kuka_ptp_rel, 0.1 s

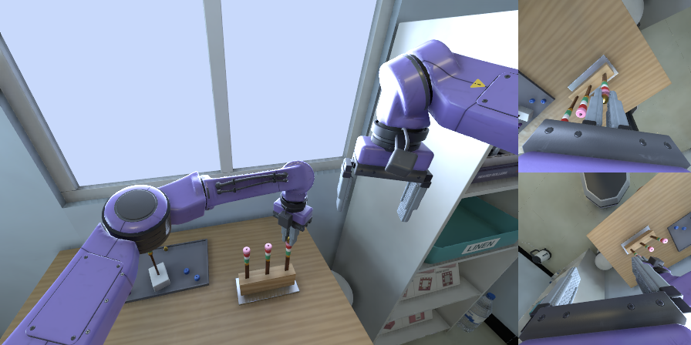R joints 140 24 69 80 90 125 -172, 479 -100 449, 0 0 -100, 0 100 0, 94. L joints 107 12 71 65 -37 -101 -124, 588 43 215, -1 0 -100, -42 -91 0, 13. Torso joints 719. Base. Camera 138 22 699, 83 21 -51, 24 -97 0

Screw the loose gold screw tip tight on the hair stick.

L: PTP_REL {A1 0.06, A2 0.11, A3 -0.05, A4 0.17, A5 0.03, A6 0.17, A7 -0.20}
L: GRIP(0.0)
